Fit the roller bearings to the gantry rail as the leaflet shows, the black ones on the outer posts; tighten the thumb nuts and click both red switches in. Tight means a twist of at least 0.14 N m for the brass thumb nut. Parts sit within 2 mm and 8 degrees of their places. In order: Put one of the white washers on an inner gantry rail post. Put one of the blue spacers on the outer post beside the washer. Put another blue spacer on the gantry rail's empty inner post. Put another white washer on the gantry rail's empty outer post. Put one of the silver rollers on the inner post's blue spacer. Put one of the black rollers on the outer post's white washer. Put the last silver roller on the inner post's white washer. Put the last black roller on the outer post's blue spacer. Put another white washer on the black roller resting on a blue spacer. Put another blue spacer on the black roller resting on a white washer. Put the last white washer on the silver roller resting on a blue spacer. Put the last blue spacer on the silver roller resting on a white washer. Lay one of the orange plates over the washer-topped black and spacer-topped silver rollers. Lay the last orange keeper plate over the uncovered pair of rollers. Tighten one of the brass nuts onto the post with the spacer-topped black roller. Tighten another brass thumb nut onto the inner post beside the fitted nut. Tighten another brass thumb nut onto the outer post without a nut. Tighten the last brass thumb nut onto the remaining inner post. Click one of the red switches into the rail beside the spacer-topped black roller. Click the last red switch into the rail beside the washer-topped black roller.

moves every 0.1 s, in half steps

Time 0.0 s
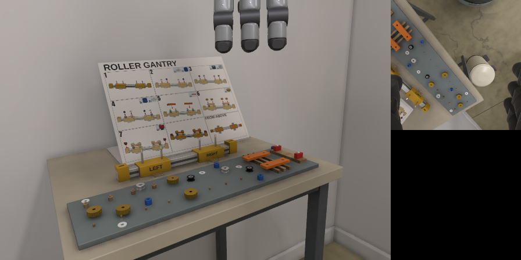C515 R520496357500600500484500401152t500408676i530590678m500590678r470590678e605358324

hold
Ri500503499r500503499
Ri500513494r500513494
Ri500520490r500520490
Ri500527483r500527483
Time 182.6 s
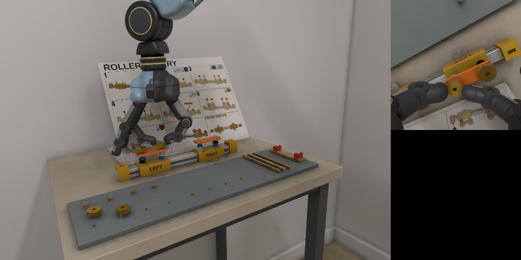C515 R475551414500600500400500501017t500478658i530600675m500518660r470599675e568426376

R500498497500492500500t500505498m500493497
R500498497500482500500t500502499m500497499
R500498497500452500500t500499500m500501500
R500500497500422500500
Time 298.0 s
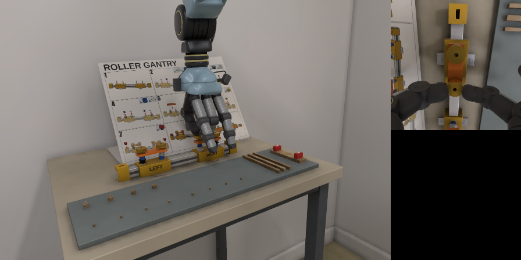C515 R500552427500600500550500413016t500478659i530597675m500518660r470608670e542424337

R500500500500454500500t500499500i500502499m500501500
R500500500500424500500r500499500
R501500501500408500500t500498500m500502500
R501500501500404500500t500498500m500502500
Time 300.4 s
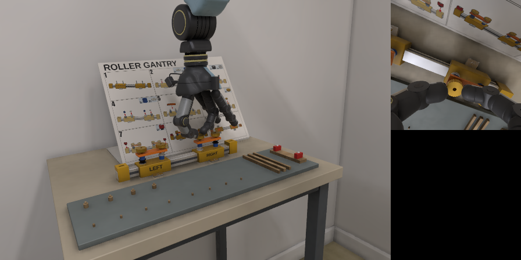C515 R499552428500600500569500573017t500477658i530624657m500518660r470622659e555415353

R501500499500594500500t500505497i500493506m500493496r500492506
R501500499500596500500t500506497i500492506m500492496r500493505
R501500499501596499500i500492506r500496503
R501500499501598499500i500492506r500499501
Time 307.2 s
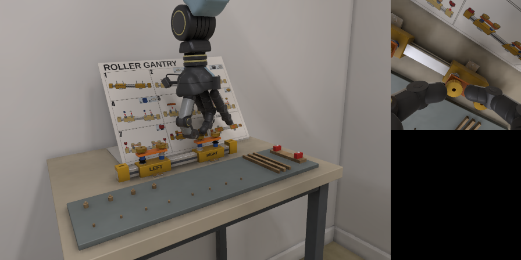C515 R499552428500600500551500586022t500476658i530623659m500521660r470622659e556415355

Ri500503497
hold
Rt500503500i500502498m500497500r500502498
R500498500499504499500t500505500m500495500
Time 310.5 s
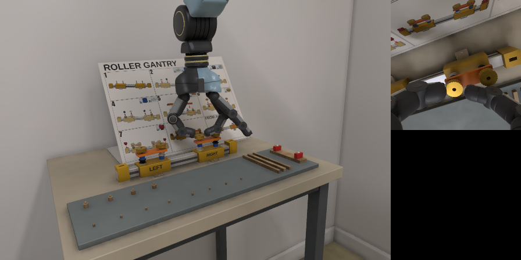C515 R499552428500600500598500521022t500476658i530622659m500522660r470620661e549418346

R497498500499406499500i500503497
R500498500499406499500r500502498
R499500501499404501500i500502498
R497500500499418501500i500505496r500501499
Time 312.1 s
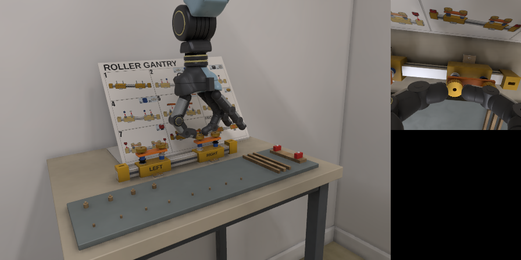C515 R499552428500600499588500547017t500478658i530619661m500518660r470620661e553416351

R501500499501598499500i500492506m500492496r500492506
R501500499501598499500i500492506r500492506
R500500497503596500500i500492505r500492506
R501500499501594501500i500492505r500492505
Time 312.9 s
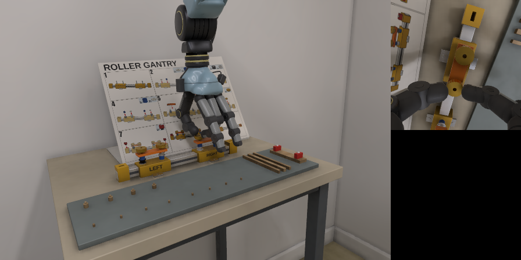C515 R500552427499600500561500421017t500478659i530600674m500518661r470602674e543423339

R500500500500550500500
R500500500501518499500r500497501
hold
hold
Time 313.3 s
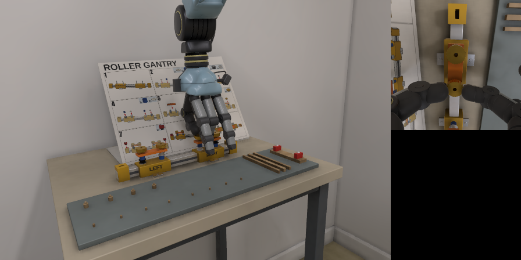C515 R500552427500600500548500412017t500478659i530598676m500518661r470598675e541424337

R500500500500494500500t500504498m500494497r500499501
R500500500500482500500t500501499m500498499r500501500
R500500500500454500500t500499500m500501500
R500500500500424500500
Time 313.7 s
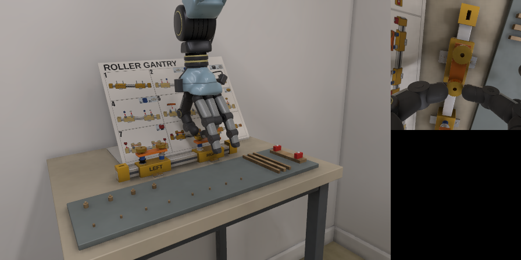C515 R499552427500600500562500421017t500478658i530598676m500518660r470598675e542423338

R501500501500410500500t500498500m500502500
R501500501499406499500t500498500m500502500
R500498500499404499500t500497500m500503500
R500498500500404500500t500499500i500511494r500511494
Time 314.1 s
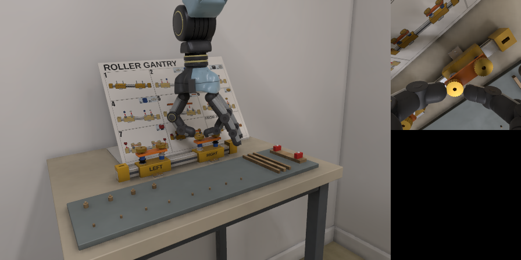C515 R500552428500600500599500487022t500475658i530598675m500521661r470599675e547420343

R499500501499404501500i500519488r500515491
R499500501497404500500i500518488r500514491
R499500501499404499500t500501500i500514489r500511492
R497500500500404500500i500509492r500511491
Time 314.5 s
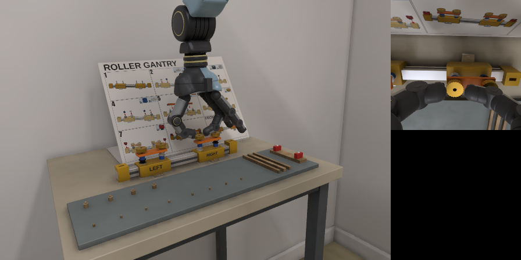C515 R499552428501600500583500555023t500476658i530619662m500522661r470616664e552417350

R497498500499404501500i500506495r500509492
R500498503499424501500i500504497
R500498503500460500500r500503497
hold
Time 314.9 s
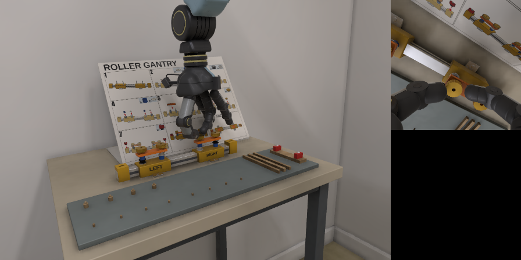C515 R499552428500600500551500586022t500476658i530625657m500522661r470624657e556415355

Rr500501499
hold
R501500499t500503499m500496499
R500500497500504500500t500505499m500494499
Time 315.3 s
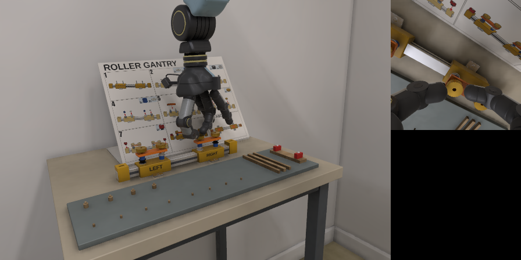C515 R499552428500600500552500586019t500477658i530624657m500520660r470624657e556415355

R499500499500510500500
R500500500500518500500t500499500m500495500
R501500501500538500500t500501499m500497499r500499501
R501500499500566500500t500503498i500497503m500495497r500497503
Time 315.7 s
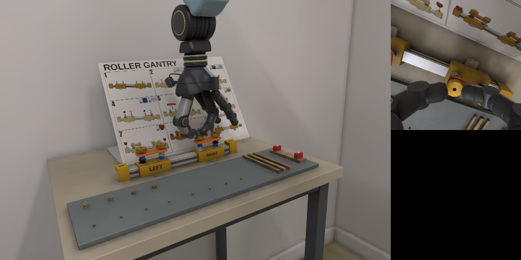C515 R499552428500600500569500573017t500477658i530624657m500518661r470624657e555415353

R501500499501588501500t500505497i500492506m500493496r500493506
R501500499501596501500i500491507r500492506
R501500499500598500500t500506498i500492506m500491496r500492506
R501500499500598500500t500506497i500492506r500492506
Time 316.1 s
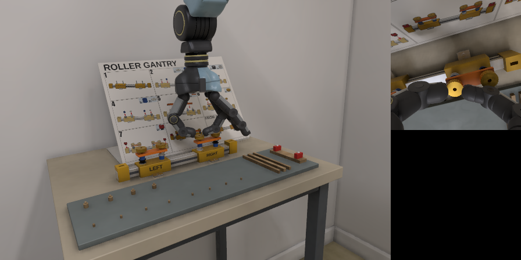C515 R499552428500600499599500510017t500478658i530614665m500518660r470615664e550418347

R501500499500596500500i500492505r500492505
R501500499501594499500i500492505r500492505
R501500499501594499500i500492505r500492505
R500500497500592500500i500492505r500492504
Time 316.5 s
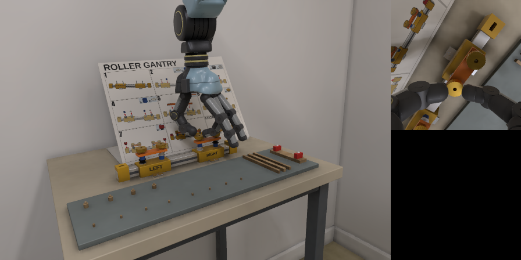C515 R500552428500600500583500444017t500478658i530604672m500518660r470605671e545421341

R500500497500592500500i500492504r500492504
R499500499500582500500i500495502r500493504
R500500500501548499500
Ri500497501r500495503
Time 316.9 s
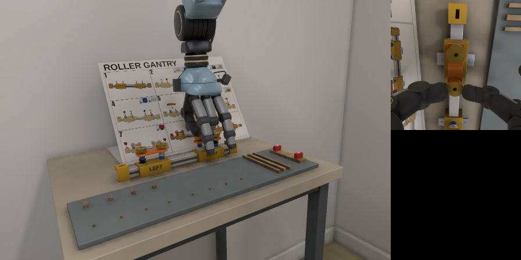C515 R500552427500600500548500412017t500478658i530597675m500518661r470597675e541425337

R500500500500500500500
hold
R500500500500498500500t500504498m500494497r500499500
R500500500500492500500t500501500i500501500m500499500r500501499
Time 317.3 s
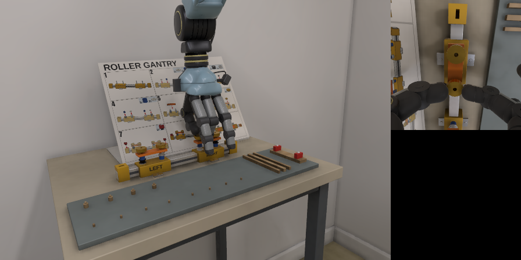C515 R500552427500600500549500413017t500478658i530595676m500518661r470594676e541425337

R500500500500478500500t500499500m500501500
R500500500500448500500
R501500501500422500500t500498500m500502500r500501500
R501500501500410500500t500497500i500509495m500504500r500510495
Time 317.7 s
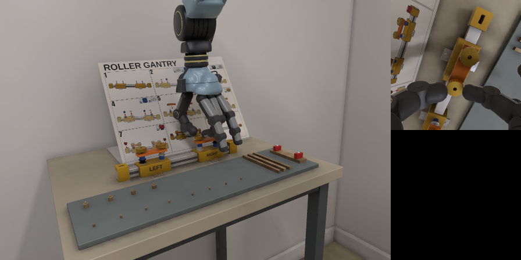C515 R500552428500600500581500441019t500476658i530597675m500519661r470596675e543422339

R501500501500408500500t500499500i500517490r500519489
R499500499500406500500i500516490r500520488
R500498500499406499500i500516489r500517488
R500500500499404499500i500512491m500500499r500511492
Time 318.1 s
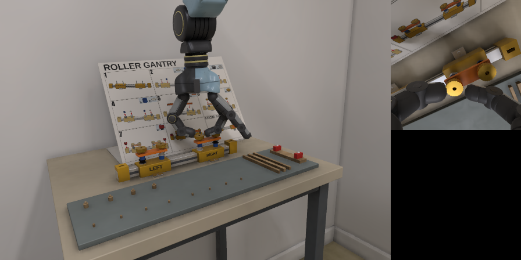C515 R500552428501600500600499507023t500476658i530617663m500522661r470619662e548419345

R497500503499404501500i500509493r500507495
R497498503499404501500i500505496
R499498501500406500500r500501499
R499500499500406500500i500501499
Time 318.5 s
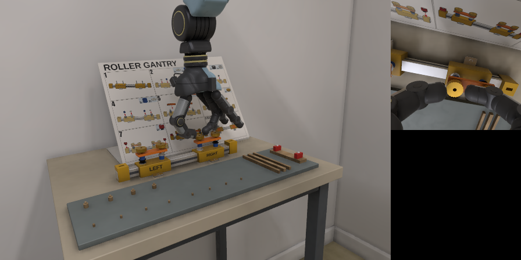C515 R499552428500600500571500570023t500476658i530625657m500522660r470623659e553416351

R499500499500426500500r500502498
R500498500500462500500
hold
hold
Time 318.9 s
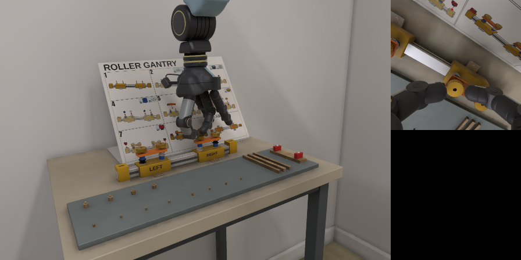C515 R499552428500600500551500586023t500476658i530625657m500522660r470623659e556415354

R500500500
R500500500497502500500t500504499m500497500r500502498
R500500500497504500500t500505499m500495500
R500500500500510500500
R500500500503520500500t500499500m500495500
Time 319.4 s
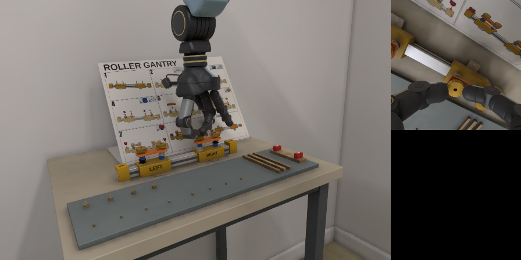C515 R499552428500600499554500584017t500478658i530625657m500519660r470622660e556415354

R501500501500542500500t500500499m500498499
R503500500500570500500t500502498i500496503m500496497r500501499
R501500499500590500500t500504497i500493506m500494496r500496503
R500500497501596501500t500505498i500492506m500494497r500493506
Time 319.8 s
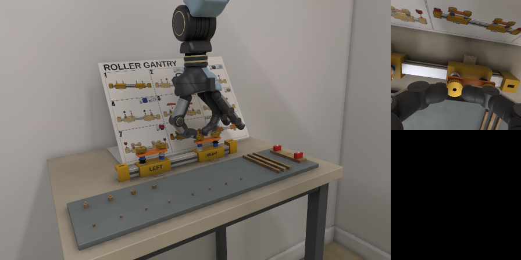C515 R499552428500600499586500551017t500478658i530621660m500518660r470619662e552417350

R501500499500596500500t500505498i500492506m500492497r500492506
R501500499501596499500i500492506r500494504
R501500499501596499500i500492505
R501500499500596500500i500492505r500494504
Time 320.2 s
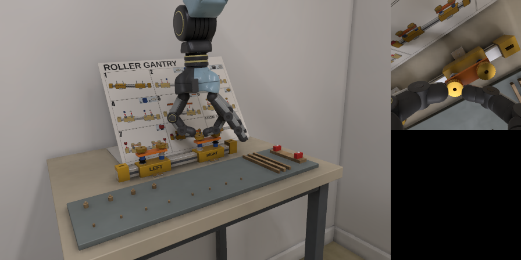C515 R500552428500600500598500482017t500478658i530611667m500518660r470610669e547420344

R501500499500594500500i500492505m500492496r500493504
R500500497501592499500i500492505
R500500497501592499500i500492505r500496502
R499500499500578500500i500492504r500496502
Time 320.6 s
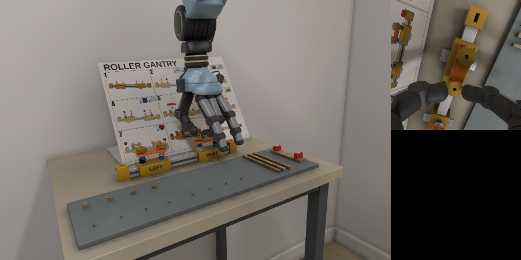C515 R500552427500600500564500423017t500478658i530601673m500518660r470603673e542424338

R500500500500544500500r500496502
hold
Ri500498501r500496501
hold
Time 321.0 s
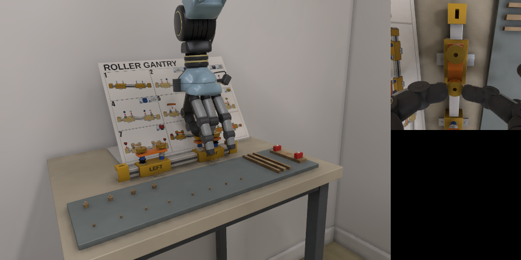C515 R500552427500600500548500412017t500478658i530595676m500518660r470597675e541425336

R500500500500496500500t500503499m500495498r500499500
R500500500500492500500t500501500i500501500m500499500r500503499
R500500500500476500500t500499500m500501500
R500500500500446500500
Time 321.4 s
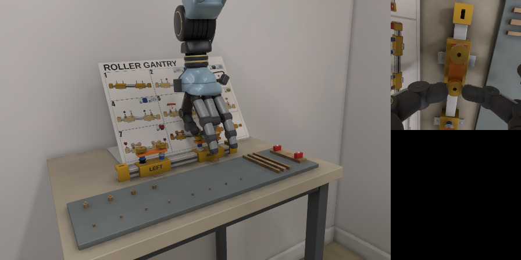C515 R500552427500600500559500420017t500477658i530596676m500518660r470599674e541424337

R501500501500420500500t500498500m500502500
R501500501500408500500t500498500i500510494m500503500r500509495
R500500500500406500500i500519488m500503500r500516490
R497498500500406500500i500520487r500516490
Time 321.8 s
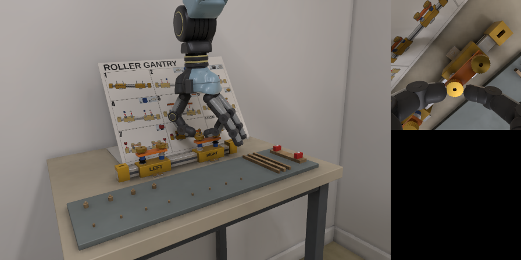C515 R499552428500600500597500474022t500476658i530609668m500521660r470611668e546421342

R500498500499406499500i500517488r500515489
R500500500499406499500t500501500i500510492r500510492
R499500501499406501500i500506495
R497498503499404501500r500503497
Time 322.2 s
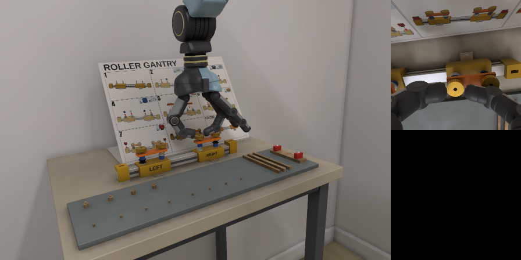C515 R499552428500600500590500543022t500476658i530623658m500522660r470623658e550417348

R499500501500404500500i500502498r500502498
R499500501500406500500
R499500499499430501500i500501499
R500498500499466501500
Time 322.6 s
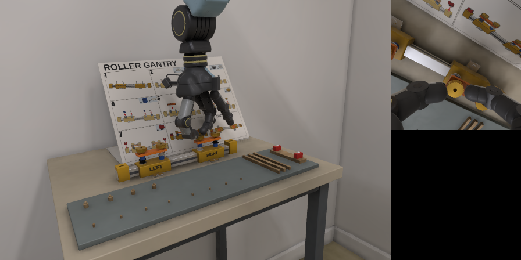C515 R499552428500600500552500586022t500476658i530624657m500522660r470624657e555415354

hold
hold
R500500500500504500500t500502500m500498500
R500500500500508500500t500505500m500495500
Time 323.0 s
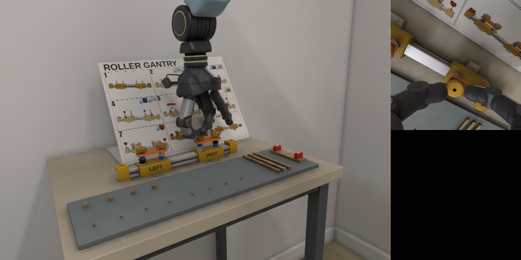C515 R499552428500600500552500585020t500477658i530625657m500521660r470624657e556415354

R500500500500516500500m500495500
R501498499500528500500t500499500m500495500
R503500500500554500500t500501499i500500501m500498499
R501500499500582500500t500503497i500497503m500496497r500496503
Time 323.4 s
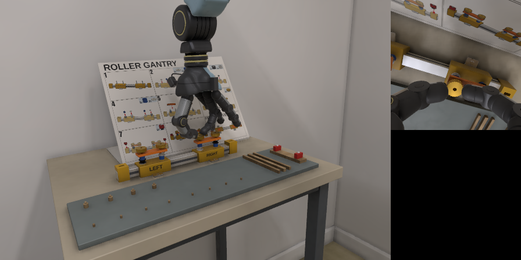C515 R499552428500600499575501566017t500478659i530625657m500518661r470624657e554416352

R501500499501596499500t500505497i500493506m500493496r500493506e478510474
R501500499501596499500t500505497i500493506r500492506
R501500499500596500500t500506497i500492506m500492496r500492506
R501500499500596500500i500492506r500492506
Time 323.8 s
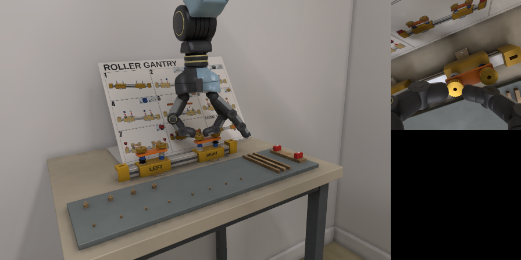C515 R499552428500600499600500500017t500478658i530616664m500518660r470615665e549418347

R503500497500596500500i500492506r500492505
R503500497500594500500i500492505r500492505
R501500499501594499500i500492505r500492505
R501500499501592499500i500492505r500492505
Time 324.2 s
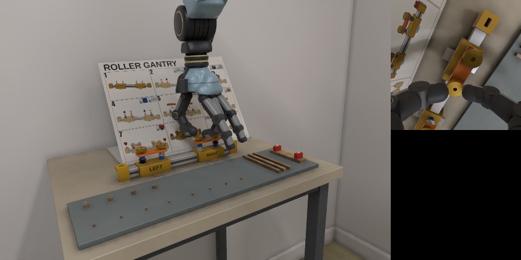C515 R499552428500600500576500435017t500478658i530606671m500518660r470605671e544422341

R501500499500590500500i500492505r500492504
R501500499500562500500i500493504r500491504
hold
hold
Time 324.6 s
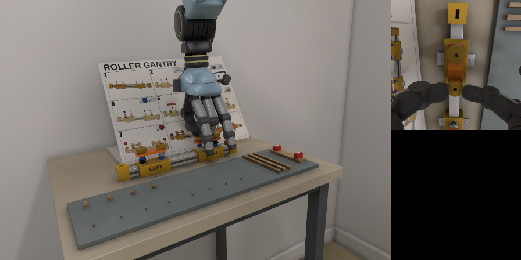C515 R500552427500600500548500412017t500478658i530598675m500518660r470595675e541424337

R500500500500500500500
hold
hold
R501500499500492500500t500505498m500493497
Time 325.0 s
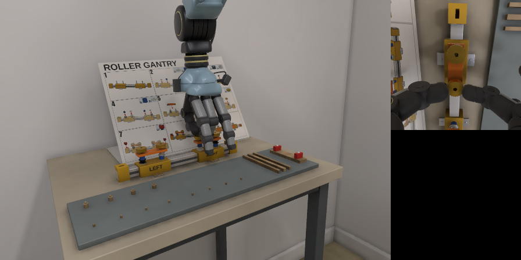C515 R499552427500600500549500413017t500478658i530598675m500518660r470595676e541424337

R501500499500482500500t500502499m500497499
R501500499500454500500t500499500m500501500
R501500501500424500500
R500500500499410499500t500499500m500502500
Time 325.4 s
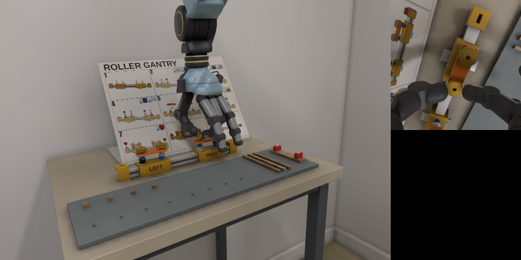C515 R500552428500600500579500439018t500477658i530598675m500519660r470595676e544422339

R500500500499408499500t500498500m500502500
R500500500500408500500t500498500i500502499m500503500r500502499
R500498503500406500500i500505497r500506498
R499498501500404500500i500515491r500515492
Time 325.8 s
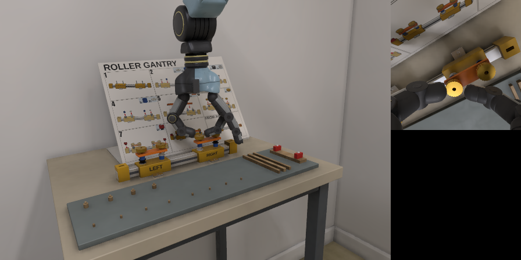C515 R500552428500600500600500503023t500476658i530602673m500522660r470599674e548419345

R497500500499404501500t500500499i500516490r500517490
R499500501499404501500i500515489r500516490
R499500501499404499500i500512491r500513491
R499500501499406499500i500509493r500510492
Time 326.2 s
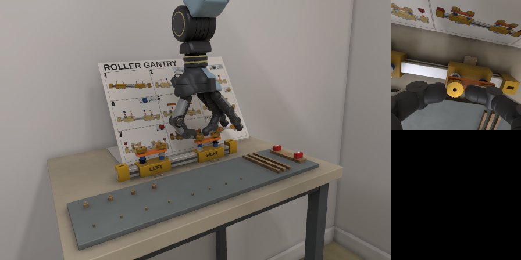C515 R499552428501600500573500568023t500476658i530621660m500522661r470619662e553416351

R497498500500420500500r500507494
R500498500499456501500i500502498
hold
R499500499500500500500
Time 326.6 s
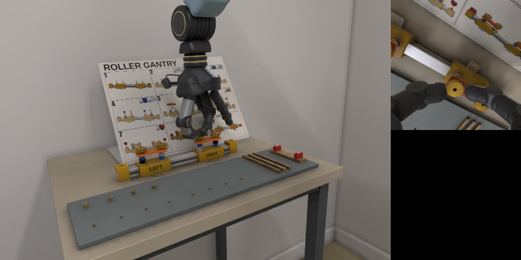C515 R499552428500600499551500586023t500476657i530624658m500522661r470624657e556415355

hold
Rt500502500m500497499
R500500500500504500500t500505500m500494499
R500500500500508500500m500495500
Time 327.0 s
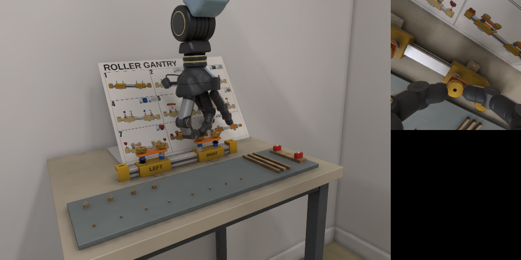C515 R499552428500600500553500585017t500478658i530624657m500519660r470624657e556415355

R501500499500518500500t500501500m500495500
R503500500500536500500m500498499
R503502500500564500500t500502498i500496503m500495497r500496503
R501500499500586500500t500504498i500493506m500493496r500493506
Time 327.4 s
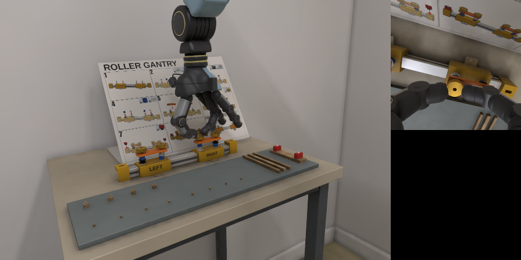C515 R499552428500600499573500568017t500478658i530623658m500518660r470623658e554416352

R501500499501596501500i500492506r500492506
R501500499501598501500t500506497i500492506m500492496r500492506
R501500499501596499500i500492506r500492506
R501500499500596500500i500492505r500492505
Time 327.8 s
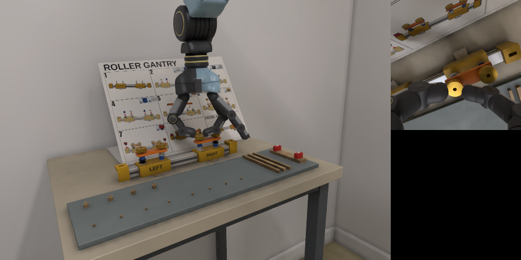C515 R499552428500600500600500495017t500478658i530612667m500518660r470612667e549418346

R501500499500596500500i500492505r500492505
R501500499500594500500i500492505r500492505
R501500499501592499500i500492505r500492505
R501500499501592499500i500492505r500492504
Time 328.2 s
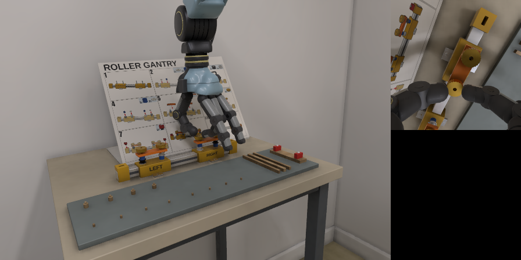C515 R500552427500600500573500432017t500478658i530602673m500518660r470602673e544422340

R500500500500584500500i500493504r500492504
R500500500500550500500
hold
R500498500500502500500
